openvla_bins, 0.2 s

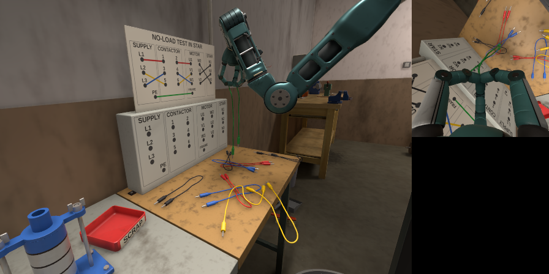R 110 -206 773, 2 76 65, -37 61 -70, 0, tips 0 -7 137, 7 4 137, -8 4 137. Base. Camera 381, -4 -96 -27

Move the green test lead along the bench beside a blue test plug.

124 128 131 127 128 130 0 128 128 128 128 128 128 128 128 128 128 128 128
